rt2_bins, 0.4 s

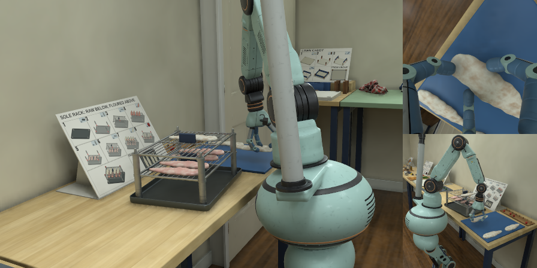R 182 -300 60, -17 -2 -98, 97 17 -17, 50, tips 0 -30 135, 31 16 137, -31 15 136. Base. Camera -391 1195 495, 48 -85 -23, -88 -48 -4

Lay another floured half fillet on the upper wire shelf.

0 159 168 195 127 127 135 195 128 129 128 127 128 128 130 127 127 128 128 128
